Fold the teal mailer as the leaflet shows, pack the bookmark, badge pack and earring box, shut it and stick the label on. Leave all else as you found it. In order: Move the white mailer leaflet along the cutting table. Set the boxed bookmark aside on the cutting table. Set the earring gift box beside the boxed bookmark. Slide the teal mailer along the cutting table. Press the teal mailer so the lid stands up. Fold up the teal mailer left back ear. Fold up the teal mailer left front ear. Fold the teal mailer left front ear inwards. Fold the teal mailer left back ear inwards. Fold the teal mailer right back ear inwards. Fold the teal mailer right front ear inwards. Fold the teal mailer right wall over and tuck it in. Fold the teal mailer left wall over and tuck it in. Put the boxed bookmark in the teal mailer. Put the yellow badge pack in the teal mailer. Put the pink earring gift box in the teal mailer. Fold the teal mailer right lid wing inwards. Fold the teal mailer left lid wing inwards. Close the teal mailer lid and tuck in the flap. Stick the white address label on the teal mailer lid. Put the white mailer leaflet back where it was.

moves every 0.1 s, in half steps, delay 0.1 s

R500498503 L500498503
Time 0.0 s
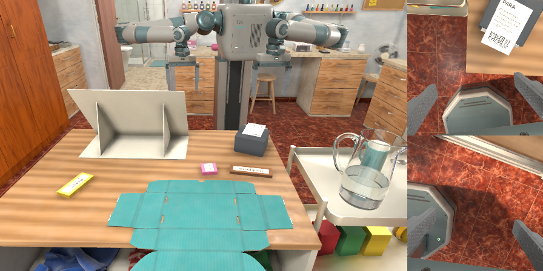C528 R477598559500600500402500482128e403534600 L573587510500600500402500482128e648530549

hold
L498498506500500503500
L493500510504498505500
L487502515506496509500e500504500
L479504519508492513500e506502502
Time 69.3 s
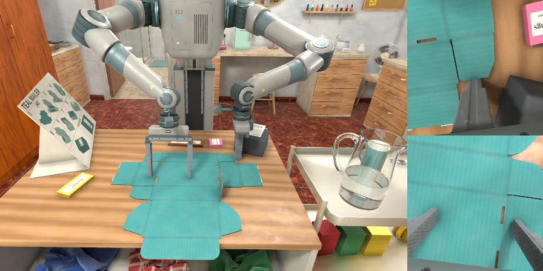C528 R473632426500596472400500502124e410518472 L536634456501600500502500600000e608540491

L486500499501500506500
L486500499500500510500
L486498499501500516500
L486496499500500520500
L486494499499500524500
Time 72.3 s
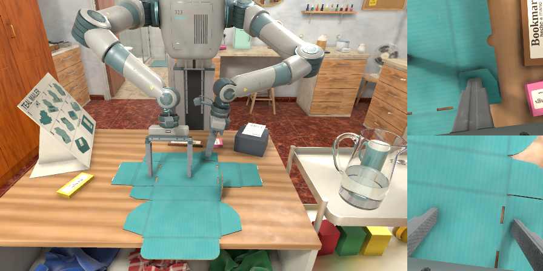C528 R473632426500596472400500502124e410518472 L506631456479598500502500600000e597545486

hold
hold
L508478499
L520452500
L543434499501498496500
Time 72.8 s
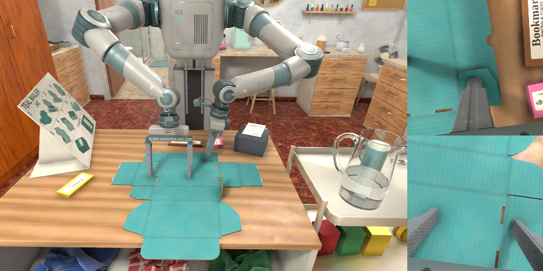C528 R473632426500596472400500502124e410518472 L506630456479598500502500600000e597546486

L562440501500500493510
L581470498501500488500
L586498499501500488540
L564512497502500491540
L536510499501500496540
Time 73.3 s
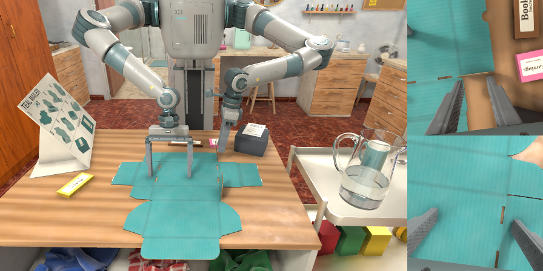C528 R473632426500596472400500502124e410518472 L521622456485599500501500600050e606539489

L510504500501500498538
hold
hold
L498500499498500499500
L491502498498500496500
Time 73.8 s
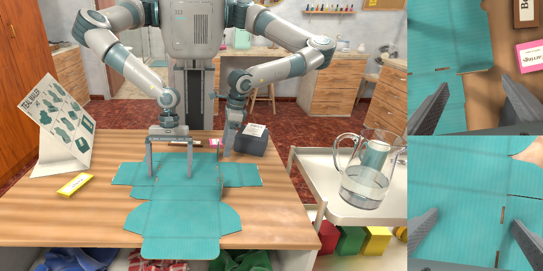C528 R473632426500596472400500502124e410518472 L523623456486599500501500600088e608538490

L483506500499500492500e473494480
L468512499501500486500
L461514499500500483500
L467514498499500484500
L482508494
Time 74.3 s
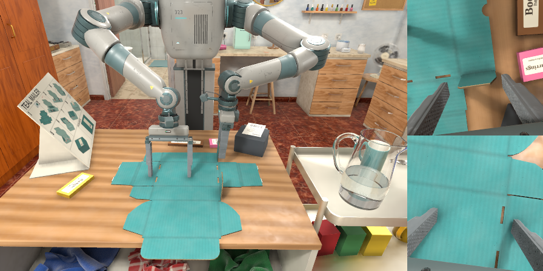C528 R473632426500596472400500502124e410518472 L518625456494600500501500600088e601538486

L494502488
L500498480
L499492474
L499486472
L499476464500500500500
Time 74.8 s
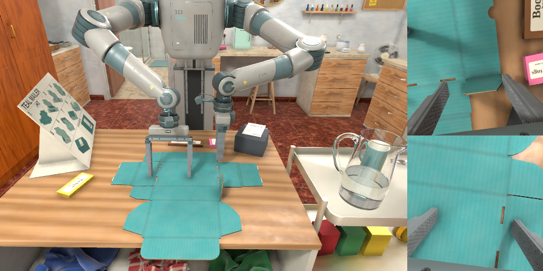C528 R473632426500596472400500502124e410518472 L517625454496600500502500600089e597538483

L500472460
L498468452
L498470446
R498528506502498501500 L498476439
L499484434
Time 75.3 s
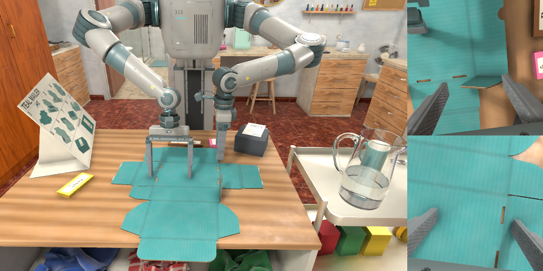C528 R473632426499596471400500503124e411518472 L517619446497600502502498600089e594535481

L500496433
L500506433
L500516440
L499524447
L502524464
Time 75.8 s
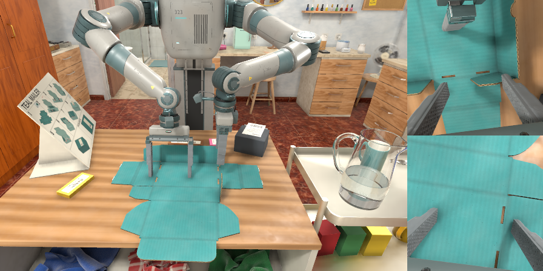C528 R473632426499596471400500503124e411519472 L516617433496600502502498600088e589533478

L502520484
L503506512
R496528505 L503488530e521490505
L502468504e513474499
L501454458
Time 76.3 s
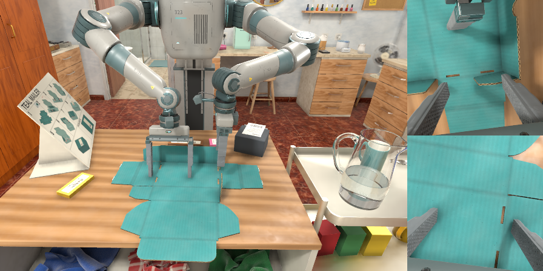C528 R473632426499596471400500503124e411518472 L517616433497600501501499600088e588533478

L497460413
L496484390
L497512383
L496536390
L497570423
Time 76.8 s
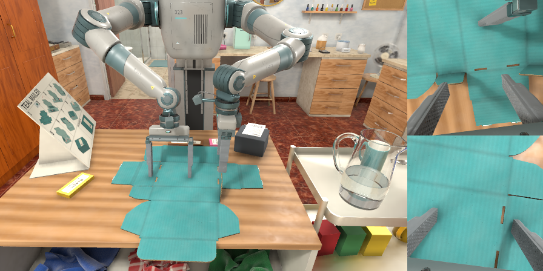C528 R473632426499596472400500503124e411518472 L516612414496600501502499600088e580530474

L499592457
L502578484
L502544494
hold
L500504500
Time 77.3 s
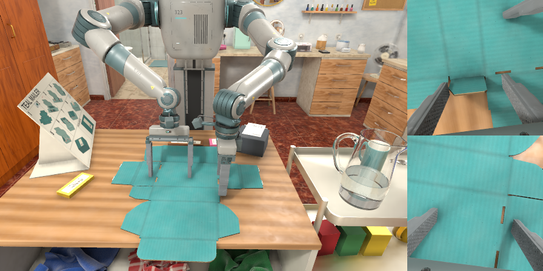C528 R473632426499596472400500503124e410518472 L516625407496600500502500600088e568538473

hold
hold
hold
R496532505 L498500503500504500500
R496536505 L497500508500506500500
L497494515500506500500e510492500
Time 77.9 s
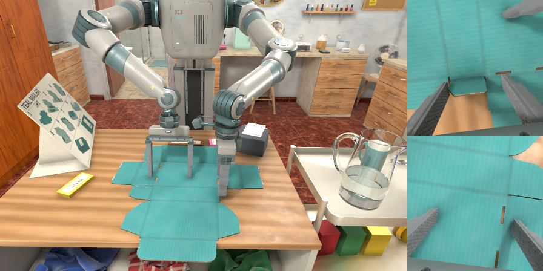C528 R473632426499596471400500503124e411518472 L516625407496600500503500600088e568538473

L499488522e520486500
L500482530
L501480536
L502478544505500504500
L502480548504500508500
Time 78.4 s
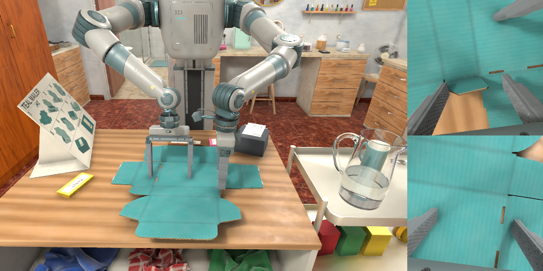C528 R473632426499596472400500503124e410518472 L516622411496600498504502600089e573535474

L502482554507502515500
L502488558509502519500
R496536505 L504490565522500524500
L504490572534498525509
L503494580540498527500
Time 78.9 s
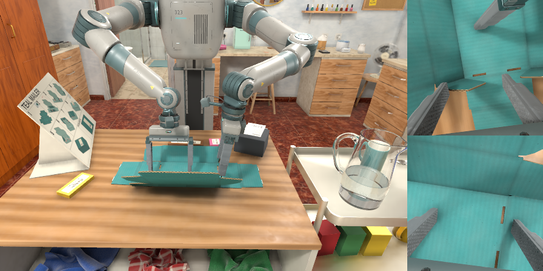C528 R473632426499596471400500502124e410519472 L516616420484599501504500600090e586534477

L504500582538498523519
L503510580528500516500
L505520571520500507509e525516516
L504526545503500502500
L502530521491500498493
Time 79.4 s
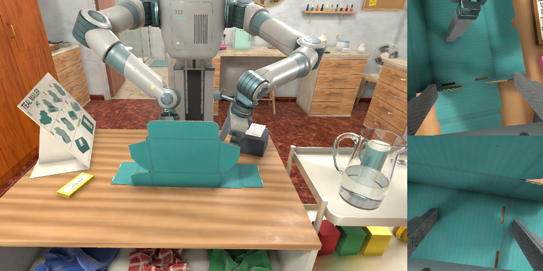C528 R473632426499596471400500502124e410519472 L517614435471594516505485599127e595538482

L502528497491500498500
L500522483498500499481
L500522473498500499500
L499526472493500500481
R496536505 L499532474487500501500
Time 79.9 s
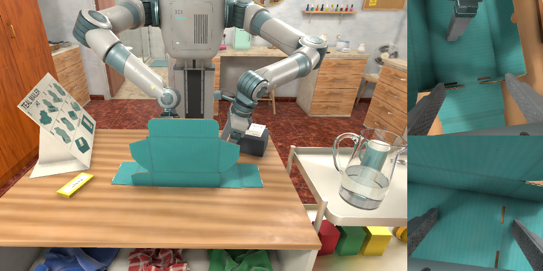C528 R473632426499596471400500502124e411519472 L517616433470595509505492600086e598538484

L499532482482500504483
L499534487486498505500
L499530494492500507491
hold
hold
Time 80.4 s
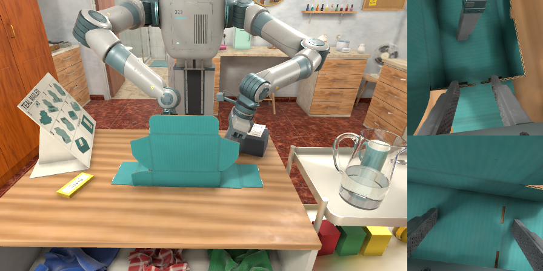C528 R473632426499596471400500502124e411519472 L517617430466594500504502600052e601540486

L500526500501500498500
hold
hold
R496514505
R492492504
R469468502
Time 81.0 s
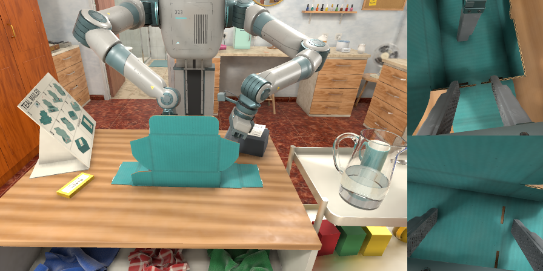C528 R473632426499596471400500502124e411519472 L517617430464593500505502600052e601541487

R446446500502500497476e443452510
R435436494504498478500
R438446497509498457460 L500526503
R444460496512498439460
R452466492513498432460
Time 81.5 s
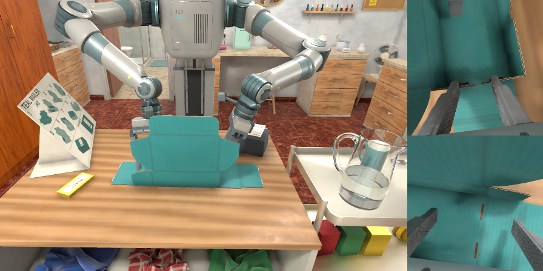C528 R464624426509596474400510502124e395512476 L517617430464593499505502600052e602540487

R456470490512496429500
R455472487509498430460
R443476480507498443460
R433482470503500462460
R429502448501498481462
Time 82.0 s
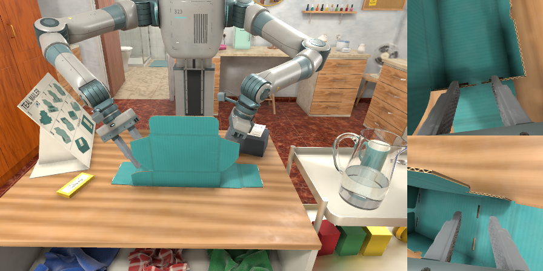C528 R452617423555582483418557503036e366525492 L517617430465594499505502600052e602540487

R436526428502498491464
R473550418
R512558429499500502500e577550460
R525546476494504511500e540510472
R518530526492506521500e494460491
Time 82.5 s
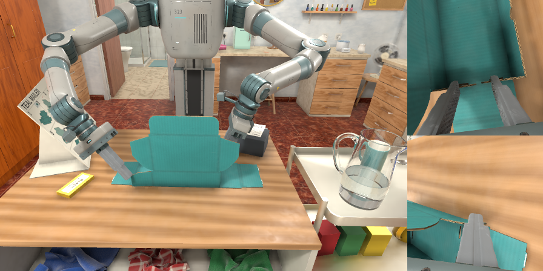C528 R444621408560578483421562503000e370538493 L516617429465594499505502600053e602540487

R515528561489508532500e479432495
R518528570490508537500e495412484
R529528571490506540500
R543530574495502541500
R557532567500498540500e564460453 L506524499
